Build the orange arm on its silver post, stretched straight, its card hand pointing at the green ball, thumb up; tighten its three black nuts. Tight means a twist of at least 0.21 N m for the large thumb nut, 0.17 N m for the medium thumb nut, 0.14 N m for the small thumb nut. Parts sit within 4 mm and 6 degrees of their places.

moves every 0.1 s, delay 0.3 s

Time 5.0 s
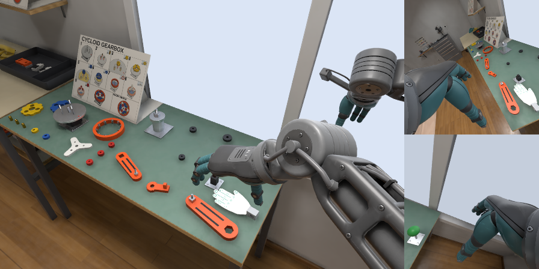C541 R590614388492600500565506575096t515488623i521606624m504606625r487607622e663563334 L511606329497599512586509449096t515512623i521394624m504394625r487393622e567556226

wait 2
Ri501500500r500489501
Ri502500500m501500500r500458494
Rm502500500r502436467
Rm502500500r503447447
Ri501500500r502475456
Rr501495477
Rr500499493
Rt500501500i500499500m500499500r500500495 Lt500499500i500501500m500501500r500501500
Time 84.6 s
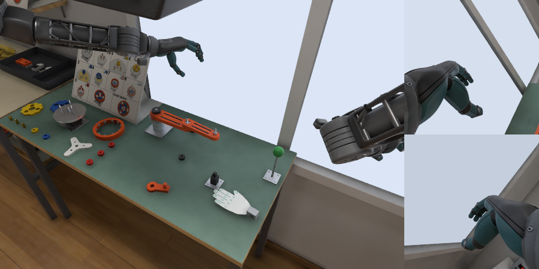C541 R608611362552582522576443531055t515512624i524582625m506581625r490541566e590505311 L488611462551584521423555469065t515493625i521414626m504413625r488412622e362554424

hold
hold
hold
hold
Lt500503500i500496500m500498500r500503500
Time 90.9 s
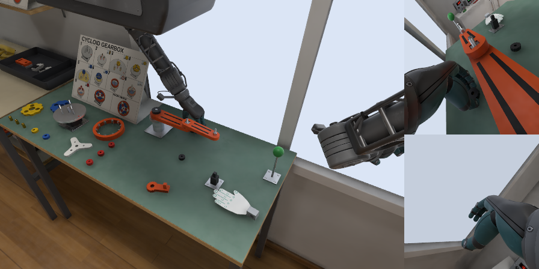C541 R608613362552582522576443531055t515512624i524582625m506581625r490541566e590509311 L488685469500600501414499552025t515475624i524434625m506435625r490460563e429557478

L500496500r500499498
L500490500
L500481500
L499473500500499500500m500503499r500499499
L499463500500497500500
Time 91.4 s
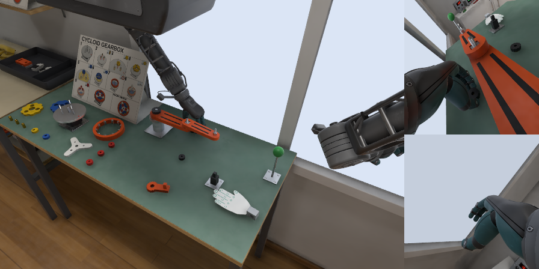C541 R608613362552582522576443531055t515512624i524582625m506581625r490541566e590509311 L488684468500600501414499552025t515475625i524435625m506436625r490459559e429557479

L499454498500494500500r500499499
L499448496499490500500t500492498r500499499
L498446494499485500500t500490498i499505499m500504499
L497450492499480500500t501489497i499506498m500504498
L498456489500476500500m500505498
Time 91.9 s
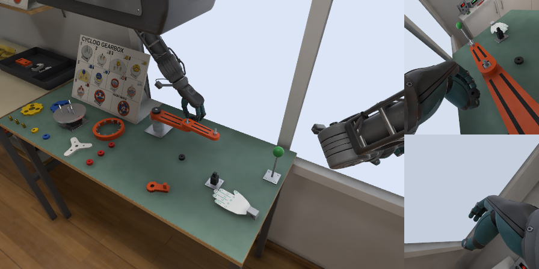C541 R608613362552582522576443531055t515512624i524582625m506581625r490541566e590509311 L488668468500600501412499548025t515475625i524435625m506436625r490458557e423543490

L498465488500474500500
L498474488500473500500i499506499r500500499e465509490
L497482489500472500500e472515486
L498488489500472500500e479518485
L498493490500473499500e485521484
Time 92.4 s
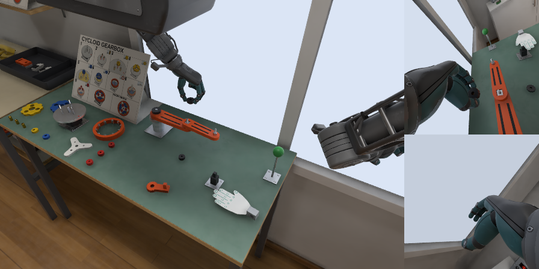C541 R608613362552582522576443531055t515512624i524582625m506581625r490541566e590509311 L487643464500600501401500512024t515474624i524435625m506436625r490457556e405533495

L498497490500473499500e492523484
L497501489500473500500e498524484
L498505489501473500500e504525483
L498510489501473500500
L498515489500472500500
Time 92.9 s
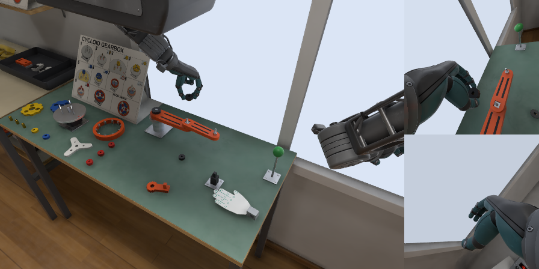C541 R608613362552582522576443531055t515512624i524582625m506581625r490541566e590509311 L486637459500600500405500468024t515474624i523435626m506436625r490457556e395542488

L498520490500475500500
L498524492501479500500e514524480
L499524494501485500500t500493498i500505498m500503499
L500520496500492500500
L500513499500497501500i500505499
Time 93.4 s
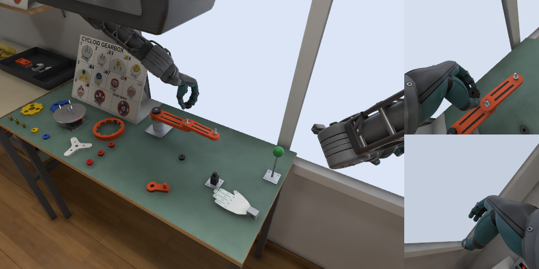C541 R608613362552582522576443531055t515512624i524582625m506581625r490541566e590509311 L485643453500600500436500423024t515474624i523435626m506436625r490457556e398556477

L500506500i499504499r500500501
L500502500500500500500
hold
hold
hold
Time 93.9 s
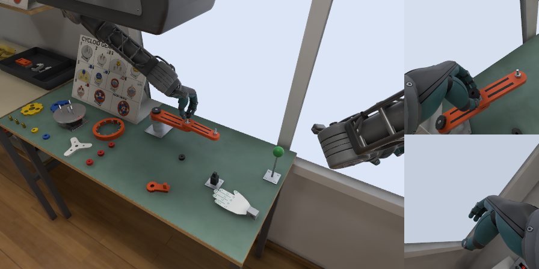C541 R608613362552582522576443531055t515512624i524582625m506581625r490541566e590509311 L484652451499600500448500415025t515475624i524435625m506436625r490457556e402562472

L499500501
L498501502
L498503502
L499504501
L500504500
L500504500
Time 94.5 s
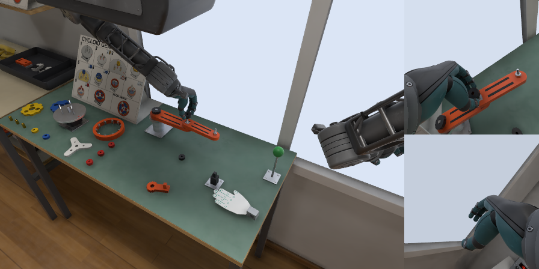C541 R608613362552582522576443531055t515512624i524582625m506581625r490541566e590509311 L484652452500600500448500415025t515475624i524435625m506436625r490457556e402562472

L500505500
L500505500
hold
hold
hold
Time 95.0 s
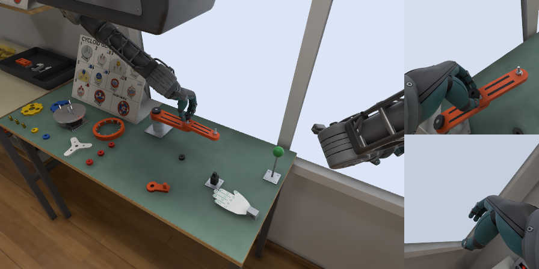C541 R608613362552582522576443531055t515512624i524582625m506581625r490541566e590509311 L484655452500600500448500415025t515475624i524435625m506436625r490457556e402562471

L500503500t501489498i499506499m500504499
L500506500t501488498
L500506499r500500499
L501504499500504499500m500505498
L501502500500522499500e497488515
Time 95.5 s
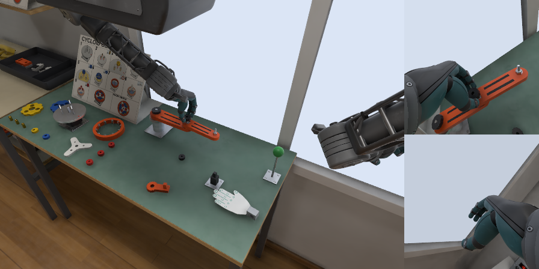C541 R608613362552582522576443531055t515512624i524582625m506581625r490541566e590509311 L484656452499600500448500415024t515474624i524435625m506436625r490457556e402563471

L500501501500542500500t501491498m500504498
L500501501500553500500e498468533
L500501500500556500500t501489497
L499501500499556500500t500488497m500504499e516466532
L499501500499556500500t500487497i499507498
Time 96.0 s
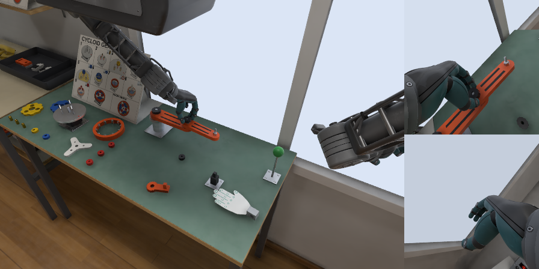C541 R608613362552582522576443531055t515512624i524582625m506581625r490541566e590509311 L484658452500600500425500434024t515474624i523435626m506436625r490457556e401558476

L499501500499556500500t500486496i499508497m500506498
L499501501500556500500t500485496i499509497
L499501502500556501500
L499501502500556501500
L499500502500556501500t500485496m500507497e551490496
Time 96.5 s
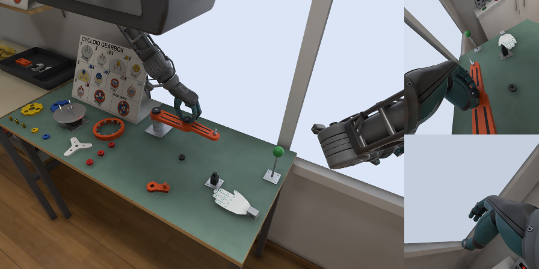C541 R608613362552582522576443531055t515512624i524582625m506581625r490541566e590509311 L484658451501600500404501528024t516474624i524435625m506436625r490457556e412542491

L499500502500556501500i499510497e535502491
L499501502500555501500e525512487
L499501501500552501500t500489497i499507498m500506498e519517485
L498501502501535501500t500496499i499502499m500502499e511512489
L498501502501517501500t501501500i499499500m500499500
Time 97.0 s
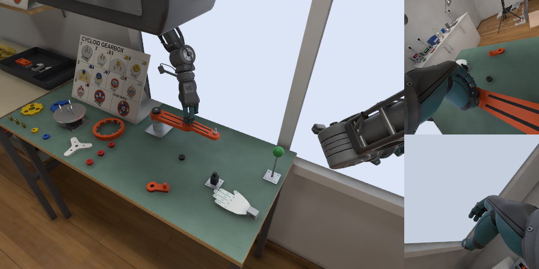C541 R608613362552582522576443531055t515512624i524582625m506581625r490541566e590509311 L484658451501600500483501598023t516473624i524435625m506435625r490457556e437534493

Lt501503500i500497500m500497500
Lt501503500i500497500
L499500501
hold
L500500500500496500500e492504501
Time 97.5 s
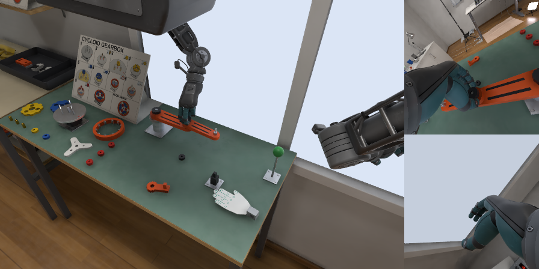C541 R608613362552582522576443531055t515512624i524582625m506581625r490541566e590509311 L484658452500600500526500597027t515474624i524432625m506433625r490457556e443539489

L500500499500478500500e471507505
L500500498500458500500
L500500499500447500500
L501499499500444499500
L501499498500443499500t500499500
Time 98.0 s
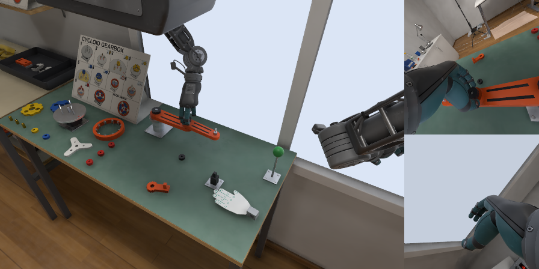C541 R608613362552582522576443531055t515512624i524582625m506581625r490541566e590509311 L484658452500600500505500600031t516476624i524430625m506431625r490457556e438540490

L501499498500443499500
L502499499499444499500e503488506
L501499500500444499500i500499500m500498500r500500501e489503499
L499500499500444500500t500499500e464524488
L498501498500445501500e448539475
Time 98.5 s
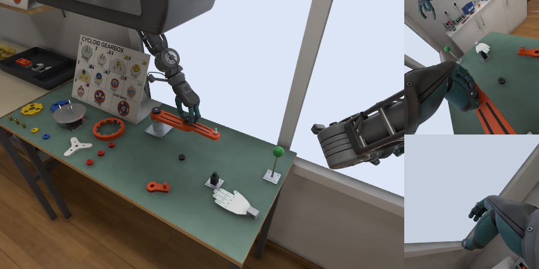C541 R608613362552582522576443531055t515512624i524582625m506581625r490541566e590509311 L484658451500600500419500558030t516476624i524430625m506432625r490457556e423537494

L498501500501446501500
L498500501501446501500
L500500502501445500500r500502504
L500500500501447500500t500496500i500504500m500504500r500503510e500533468
L500500499501462500500
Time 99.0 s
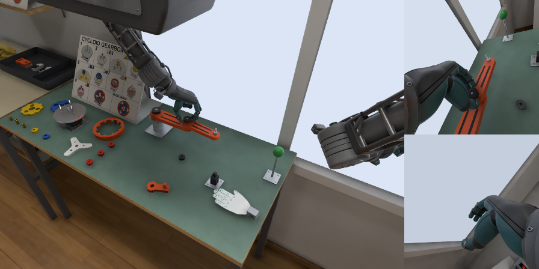C541 R608613362552582522576443531055t515512624i524582625m506581625r490541566e590509311 L484658451500600499404499473032t515476624i524430625m506430625r490457556e408548487

Li500504500m500504500
L500500501501514500500i499500500m500501500
L500500500500540500500t501492498i499502499m500503498r500499498e496477524
L500500500500553500500t501485496i499505498m500506497r500500497
L500500500500555499500t500484496i499507498e505467530
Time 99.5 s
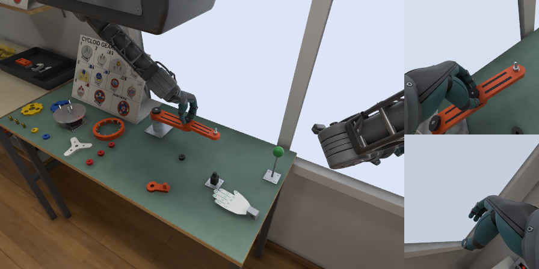C541 R608613362552582522576443531055t515512624i524582625m506581625r490541566e590509311 L484658452500600500444500417027t515474624i524433625m506432625r490460566e406561474

L500500499499556499500i499508498m500507498r500500497
L501499499499556500500r500500497
L501499499499556500500
L501500499499556500500r500500497
L501500499499557500500
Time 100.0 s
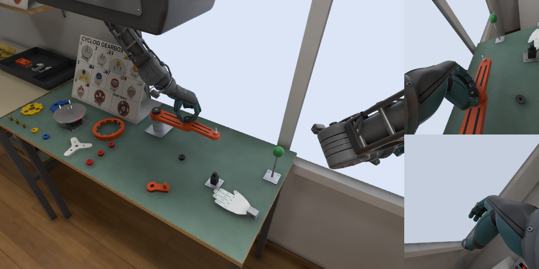C541 R608613362552582522576443531055t515512624i524582625m506581625r490541566e590509311 L484658452500600501400500496024t516472624i523433625m506433624r490460562e408547488

L501499499500556501500e549484504
L501499498500556501500r500499497
L501499498499556501500e533504491
L501499498499557500500e523515486
L501500498500554500500t499488497i500505499m500504499r500499499e518520484
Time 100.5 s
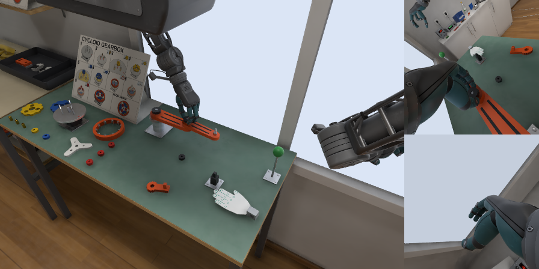C541 R608613362552582522576443531055t515512624i524582625m506581625r490541566e590509311 L484658451501600501443500582023t516472624i523434625m506434625r490460559e428535495

L502500500500538501500t499495499i500502500m500502500r500500501e513516487
Lt500501500i500499500m500499500e503511493
L501500500500486500500t500504500i499497500m500497500
L500500499500461500500e462503508
L499500500500448500500
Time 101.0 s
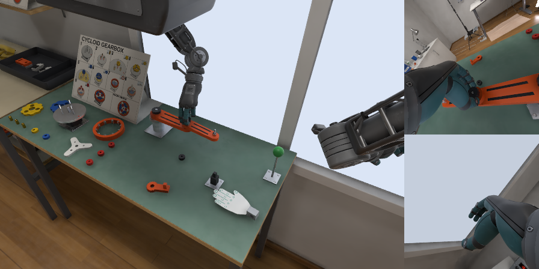C541 R608613362552582522576443531055t515512624i524582625m506581625r490541566e590509311 L484658451500600500523500597024t517472624i524433625m507433625r490458557e439541489

L499500500500445500500i500501500
L500500500500447500500t499501500i501500500m500499500r500501504
L501499499500451499500r500501506
L502499498500452499500e518480509
L501499500500451499500i500499500r500500504
